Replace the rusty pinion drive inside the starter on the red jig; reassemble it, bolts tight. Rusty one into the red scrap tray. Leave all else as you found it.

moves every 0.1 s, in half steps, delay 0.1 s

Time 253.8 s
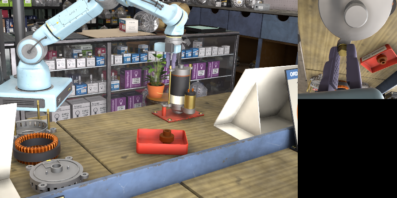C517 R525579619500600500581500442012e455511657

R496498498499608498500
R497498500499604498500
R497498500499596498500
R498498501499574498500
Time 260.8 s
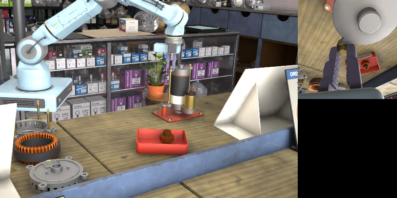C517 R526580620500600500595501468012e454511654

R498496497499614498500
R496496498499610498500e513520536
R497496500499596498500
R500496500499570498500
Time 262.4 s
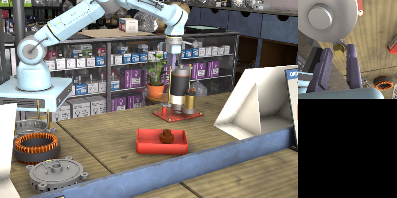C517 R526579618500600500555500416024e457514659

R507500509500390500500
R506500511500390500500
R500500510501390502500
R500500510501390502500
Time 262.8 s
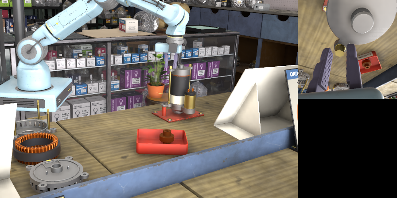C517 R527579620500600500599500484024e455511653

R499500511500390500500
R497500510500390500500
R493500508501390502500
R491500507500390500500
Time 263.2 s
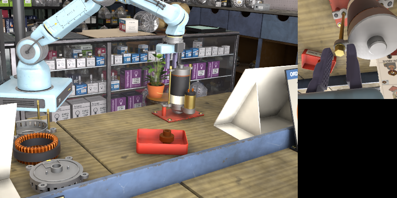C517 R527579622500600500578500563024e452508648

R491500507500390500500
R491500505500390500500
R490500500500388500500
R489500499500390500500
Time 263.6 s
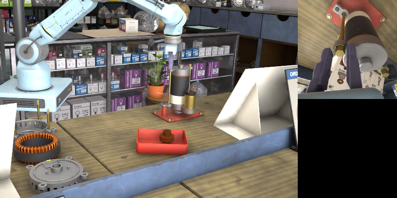C517 R525579623500600500505500600024e449506642

R489500499500390500500
R489500496501388502500
R492500493501390502500
R494500492500390500500
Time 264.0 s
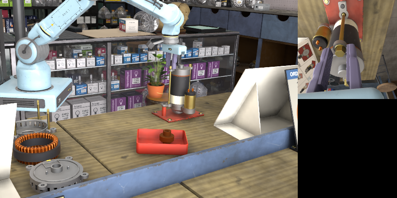C517 R522579622500600500429500571024e446504636

R495500491500392500500
R497500490500392500500
R500500490500396500500
R501500492501402502500
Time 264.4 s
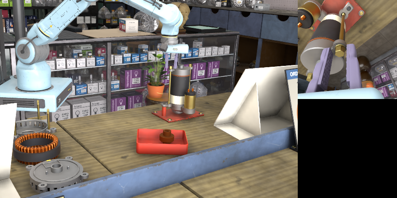C517 R521579620500600499400500497024e444504629

R505500494501424502500
R509500498502450499500
R507500502502474499500
hold
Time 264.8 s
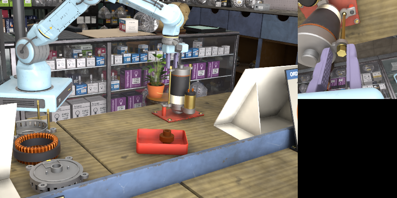C517 R523579619500600500414500449024e444506625

hold
hold
R500500500500500500476
hold
hold
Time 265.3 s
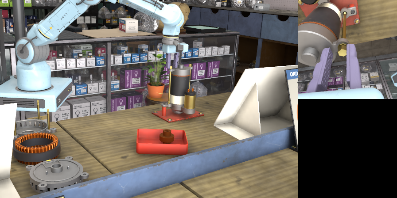C517 R523579619500600500415500448023e445506625

hold
hold
hold
R498500501500508500500
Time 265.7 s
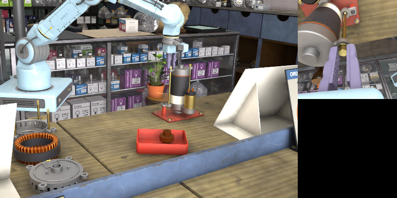C517 R523579620500600500415500448012e445506625

R498500501500522500500
R500500503500544500500
R498500504498572501500
R499500506498592501500
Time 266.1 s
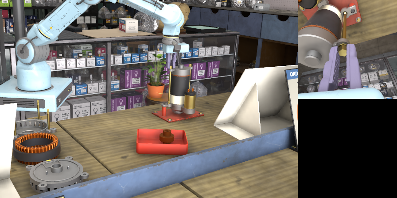C517 R523579620500600500409500458012e445506626

R499500506498604501500
R501500504500608500500
R502500503499610498500
R502500503497610500500
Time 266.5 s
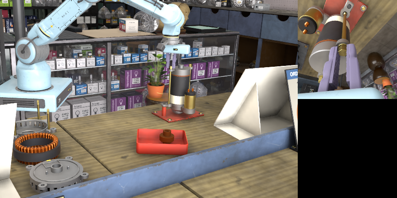C517 R523579621500600501407500536012e446505631

R504500502498608501500
R504500502498610501500
R506500501498610501500
R504500499500610500500
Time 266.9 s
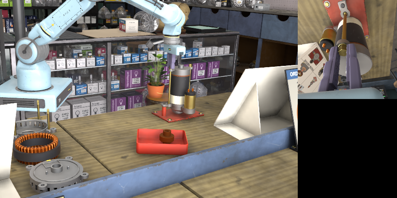C517 R524579622500600500462500593012e448505638

R506500498500606500500
R505500496498608501500
R505500496498608501500
R504500495497608500500
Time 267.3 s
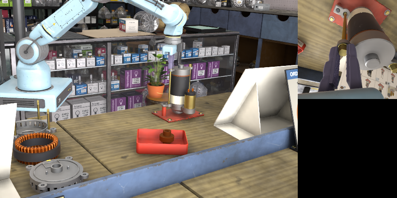C517 R525579622500600500532500595012e450506643

R504500495499602498500
R502500496500588500500
R502500496500562500500
R500500497500536500500
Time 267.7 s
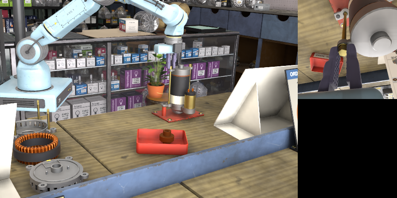C517 R526579621500600500590500544012e452508649

hold
hold
R500500500500508500500
R500500497500520500500
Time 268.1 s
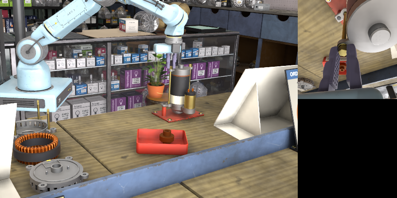C517 R526579621500600500598500522012e453509650

R500500497500534500500
R500500497500542500500
R500500497500536500500
R500500497500524500500
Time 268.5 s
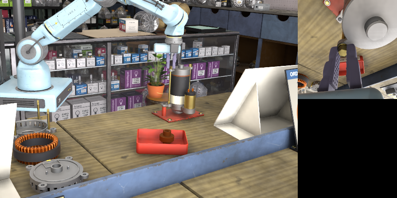C517 R526580620500600500600500499012e453509651

R500500500500512500500
hold
R500500500
hold
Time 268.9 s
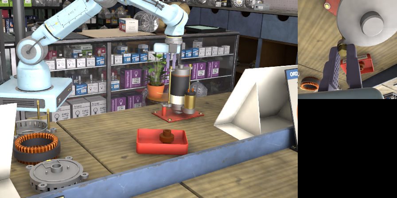C517 R526580620500600500599500488012e453510652

R500500500500502500500
R500500500500510500500
R500500497500518500500
R500500497500532500500e507506515
R500498497498542501500
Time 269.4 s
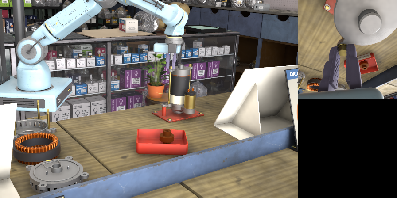C517 R526580620500600500598500478012e454510652

R500498497498538501500
R500498497499526498500
hold
R500498500500504500500
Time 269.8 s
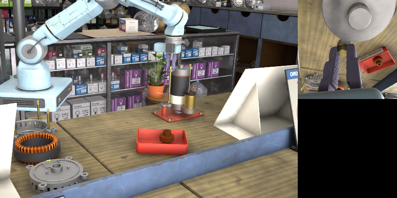C517 R526580620500600500590500456012e455511655

hold
hold
R502498499500508500500
R502498499500520500500
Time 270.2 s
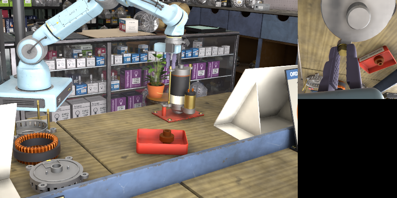C517 R526580620500600500589500455012e455511656

R500498497500534500500
R500498497500542500500
R500498497499538498500
R502498499499528498500
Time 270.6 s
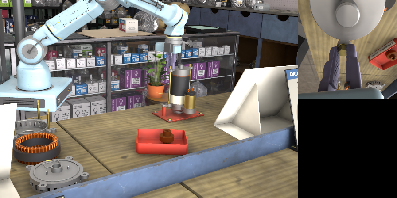C517 R525580619500600500575500434012e456512657

hold
R502498499500506500500
hold
hold
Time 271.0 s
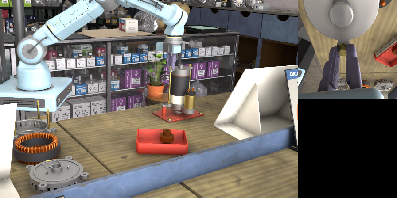C517 R525580619500600500569500428012e456512658

R502498499500502500512
hold
R500500500
hold
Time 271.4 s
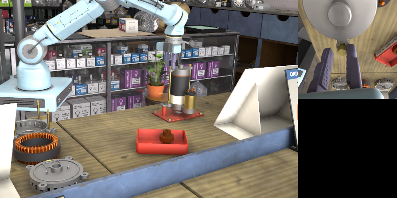C517 R526579619500600500569500427024e456513658

R502492499
R503478498
R503460498500492500500
R504444502500480500500
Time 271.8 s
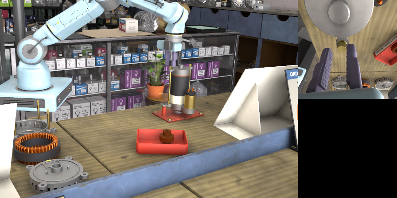C517 R526576619500600500569500428024e456512657

R508450504500458500500
R511476507500432500500
R513494510501414502500
R513500513501406502500
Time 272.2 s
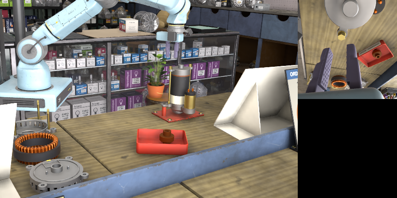C517 R528568620500600500592500460024e454510654

R514500512500402500500
R514500512500398500500
R514498512500398500500
R514500512501402502500
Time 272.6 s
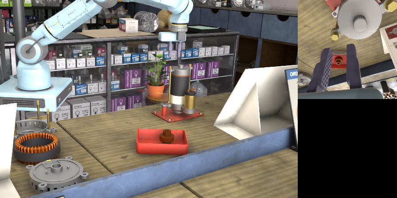C517 R530568622500600500597500524024e454510649

R513500513501402502500
R514500512500400500500
R514498515500400500500
R515498513500400500500
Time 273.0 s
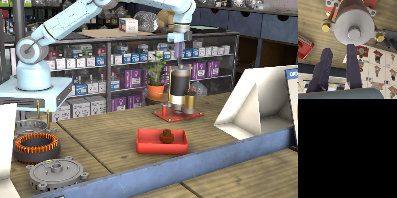C517 R533568625500600500547500588024e455511646

R514498512500400500500
R514498512500398500500
R513500513501400502500
R514500512501400502500
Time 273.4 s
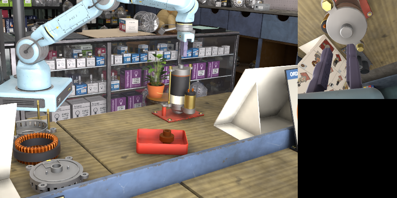C517 R537567628500600500473500596024e456514643

R514498512502400499500
R514500512502402499500
R513498513500400500500
R514500512500400500500
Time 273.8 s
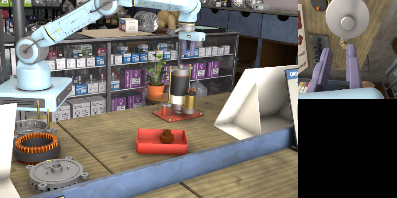C517 R540567631500600500414500552024e458518641

R514502512500404500500
R513506510500410500500
R509516508500428500500
R504530505500460500500
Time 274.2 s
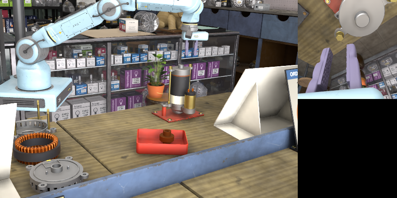C517 R542568633500600500401500485024e461523640

R501530502500484500500
R501516502
hold
R500500500500500500500
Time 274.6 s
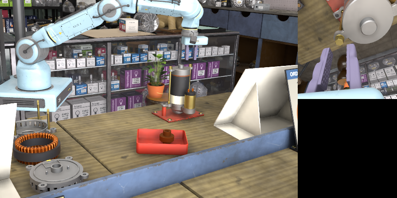C517 R543573634500600500404500472024e461523640

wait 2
R503512500
R506522501500498500500
R506528501
R504524502
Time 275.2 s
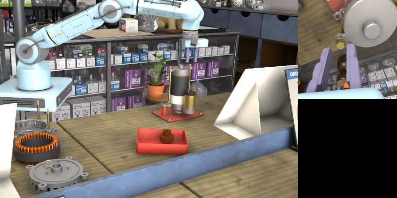C517 R543576634500600500404500472024e462524640

R504518502
R506512501
R504506502
hold
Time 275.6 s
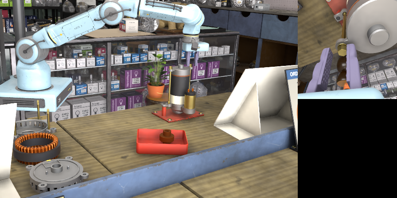C517 R544579634500600500404500472024e463526639

hold
hold
R503500500500500500476
R503500500500502500500
R501500502500514500500
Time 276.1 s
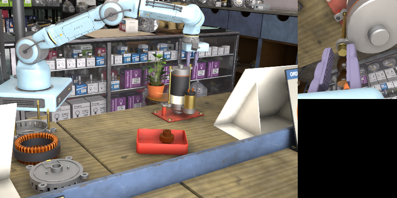C517 R544579634500600500404500472018e463527640

R502500503500534500500
R502500503500562500500
R502500506500588500500
R505500506499600498500
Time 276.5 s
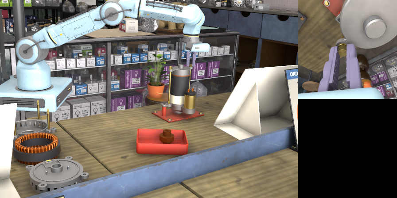C517 R544579635500600500400500506012e464527641

R505500506499604498500
R505500506499606498500
R505500504499604498500
R505500504499606498500
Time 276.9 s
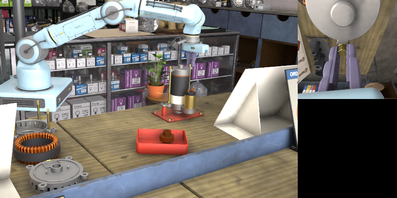C517 R545579636500600500432500574012e464527643

R505500504500606500500
R507500502500602500500
R506500501500600500500
R504500502500582500500
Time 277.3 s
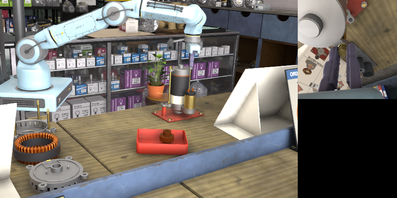C517 R546579636500600500494500600012e465530646

R503500500500556500500
R501500502500532500500
hold
hold
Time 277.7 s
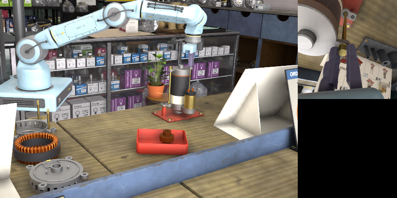C517 R547579636500600500538500592012e466531647

R500500503500508500500
R501500502500516500500
R501500502500524500500
R501500502500530500500
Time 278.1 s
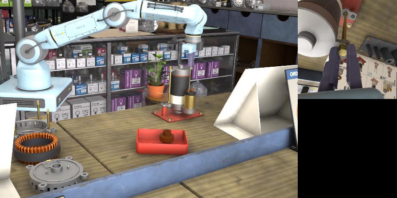C517 R547579636500600500545500589012e466531647

R501500502500528500500
R501500502500520500500
hold
hold
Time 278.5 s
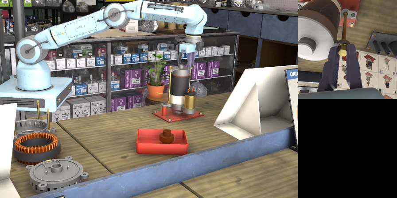C517 R547579636500600500560500580013e467532647

R500500503500502500511
hold
hold
hold
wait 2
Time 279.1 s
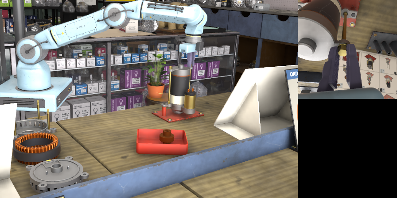C517 R547579636500600500560500580013e467532648

hold
R500500497
R500498497
R501488502
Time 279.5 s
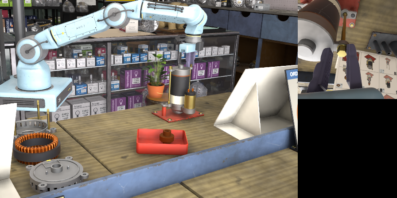C517 R547579636500600500561500580024e467532648

R502474503
R498456501500498500500
R494448495500496500500
R480458488500490500500
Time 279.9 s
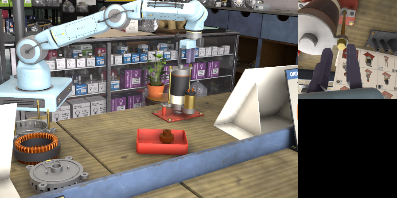C517 R547574636500600500560500580024e467533647

R469478483500486500500
R461486479500482500500
R451492472500478500500
R439496467500472500500
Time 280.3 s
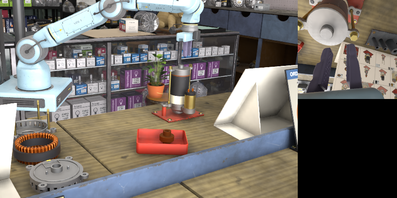C517 R542568634500600500554500584024e461521647

R435500465500472500500
R443508468501474502500
R459520476501480502500
R476530486500488500500
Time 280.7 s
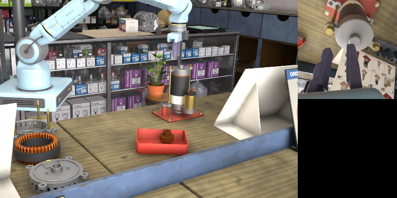C517 R529568626500600500533500594024e450506644

R492526496
R499512498
hold
hold
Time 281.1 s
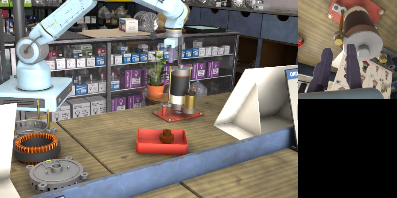C517 R525573624500600500528500596024e448504643

R500502500
R498516497500494500500
R496530495500488500500
R497532492500490500500
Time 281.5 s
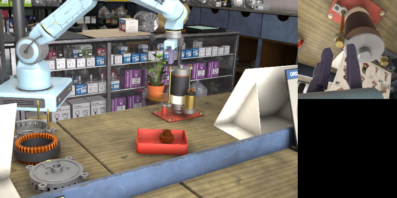C517 R525574623500600500527500596024e449504643

R497524492
R499512496
hold
R500502500
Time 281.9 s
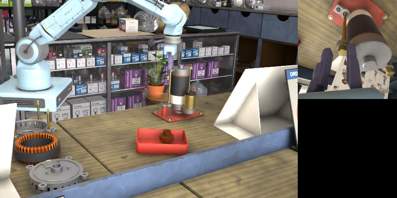C517 R525579622500600500522500597024e449505642

hold
R500500500500500500476
hold
hold
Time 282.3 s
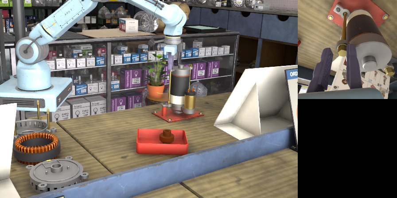C517 R525580622500600500522500597022e449505642

hold
R500500500
hold
R500500500500502500500
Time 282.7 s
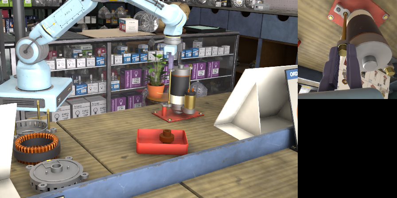C517 R525580622500600500522500597012e449505642

R500500500500508500500
R501500502500516500500
R503500500500528500500
R502500499500538500500
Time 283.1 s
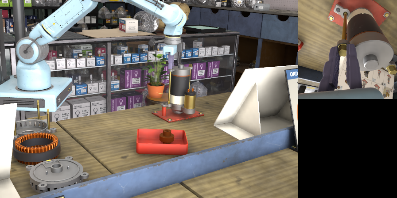C517 R525580622500600500530500596012e449505642

R502500499500534500500
R500500500500524500500
hold
hold
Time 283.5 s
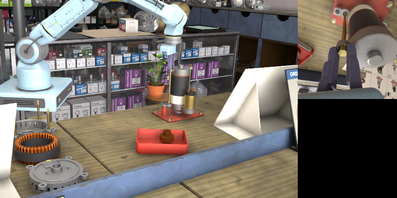C517 R525580622500600500548500588013e450506643

R500500500500502500540
R500500500500502500540
R499500498500502500540
R499500498500500500540
